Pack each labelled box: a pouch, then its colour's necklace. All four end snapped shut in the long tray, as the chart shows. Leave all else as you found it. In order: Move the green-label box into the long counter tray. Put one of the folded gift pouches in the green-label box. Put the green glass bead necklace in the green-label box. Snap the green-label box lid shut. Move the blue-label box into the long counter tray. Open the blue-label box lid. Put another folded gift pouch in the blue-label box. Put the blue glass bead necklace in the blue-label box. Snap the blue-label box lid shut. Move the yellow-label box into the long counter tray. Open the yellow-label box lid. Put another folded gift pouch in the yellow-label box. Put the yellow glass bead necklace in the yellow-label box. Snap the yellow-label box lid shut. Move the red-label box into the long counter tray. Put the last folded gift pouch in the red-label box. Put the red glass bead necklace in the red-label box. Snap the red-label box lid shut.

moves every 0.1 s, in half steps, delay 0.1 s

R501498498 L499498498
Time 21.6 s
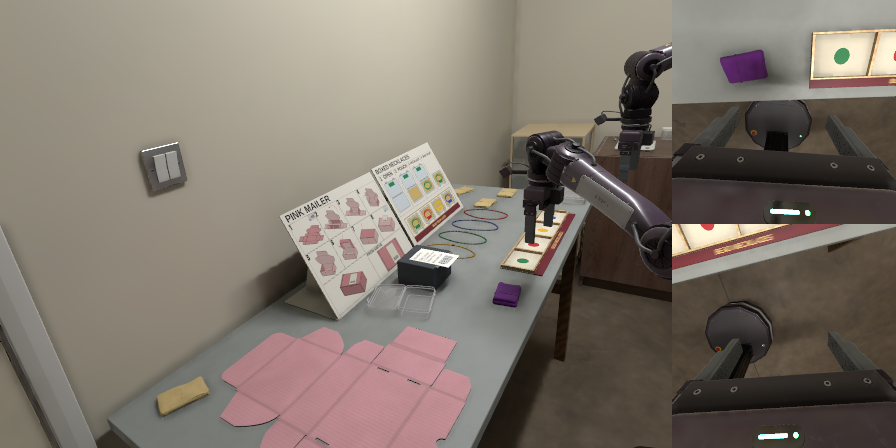C521 R700599541500600500570500572110e765501521 L615614490500600500570500572110e634588405

B500498501
B501495502
L501500498 B502489504
B503483507
B503478510
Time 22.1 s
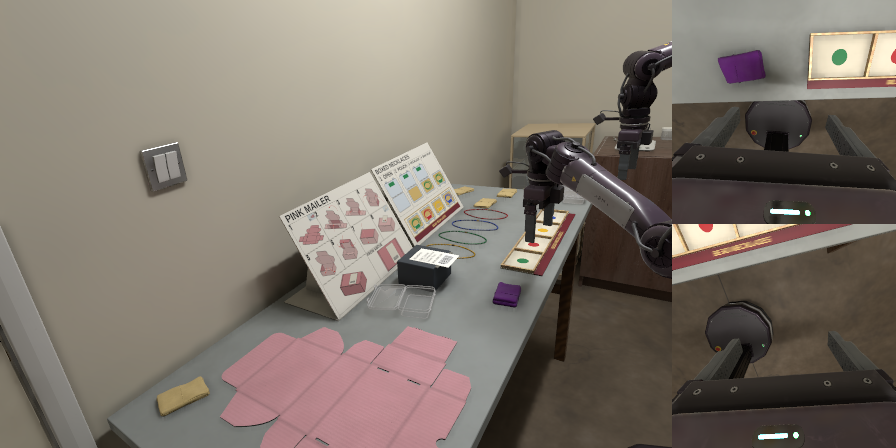C521 R700599543500600500569500572110e766501524 L615614491500600500569500572110e636588407

B504473511
L501498498 B505468513
B507463515
B507459517
R501498498 B508456519
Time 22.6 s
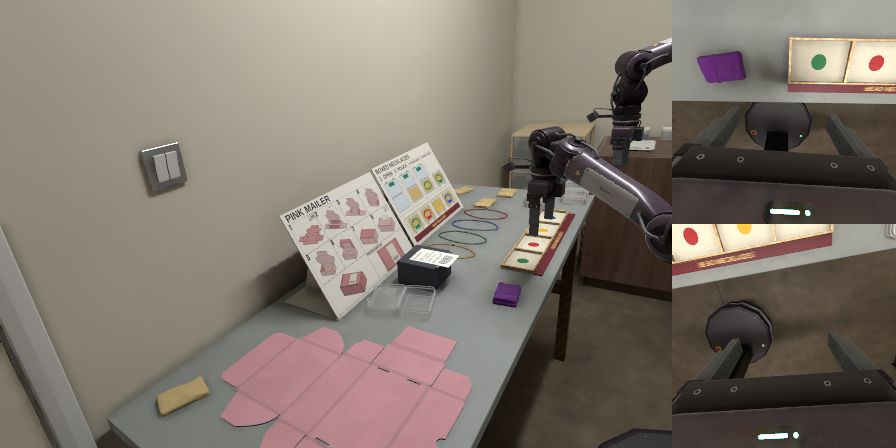C521 R704599558500600500565500576110e769501540 L622614502500600500565500576110e645588418

B508453520
B509449521
B509446522
B510445523
B510444524
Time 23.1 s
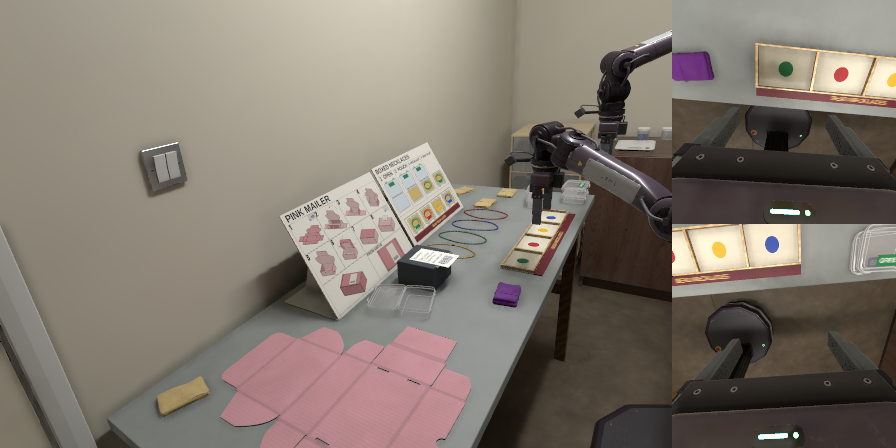C521 R707599582500600500559500581110e774501569 L630614519500600500559500581110e659588437

B510443524
B510442525
B510442524
B510442524
B510444523
